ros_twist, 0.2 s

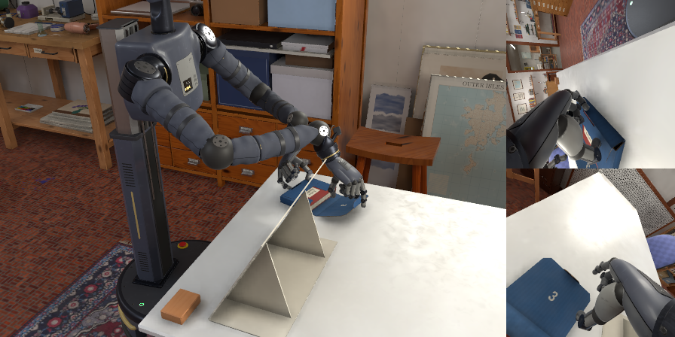R 670 -151 826, -5 -2 -100, 97 -25 -4, 53, tips 15 4 122, 14 100 124, 6 43 74, -10 40 66, -21 39 60. L 491 -8 772, 58 -38 -72, 66 73 16, 38, tips 13 -11 115, 15 -84 116, 6 -43 74, -10 -40 66, -21 -40 60. Base. Camera 829 -1519 1666, -28 84 -47, 96 29 -4

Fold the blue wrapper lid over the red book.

right_twist: {linear: {x: 0.111, y: -0.031, z: -0.015}, angular: {x: -0.11, y: -0.04, z: 0.46}}
right_gripper: {position: 0.071}
right_thumb: {thumb_x: 0.001, thumb_y: -0.022, thumb_z: -0.005}
right_index: {index_x: -0.003, index_y: 0.010, index_z: -0.003}
right_middle: {middle_x: 0.000, middle_y: 0.000, middle_z: 0.000}
right_ring: {ring_x: 0.000, ring_y: 0.000, ring_z: 0.000}
right_little: {little_x: 0.000, little_y: 0.000, little_z: 0.000}
left_twist: {linear: {x: 0.000, y: 0.000, z: 0.000}, angular: {x: 0.00, y: 0.00, z: 0.00}}
left_gripper: {position: 0.036}
left_thumb: {thumb_x: 0.000, thumb_y: 0.000, thumb_z: 0.000}
left_index: {index_x: 0.000, index_y: 0.000, index_z: 0.000}
left_middle: {middle_x: 0.000, middle_y: 0.000, middle_z: 0.000}
left_ring: {ring_x: 0.000, ring_y: 0.000, ring_z: 0.000}
left_little: {little_x: 0.000, little_y: 0.000, little_z: 0.000}
cmd_vel: {linear: {x: 0.000, y: 0.000}, angular: {z: 0.00}}
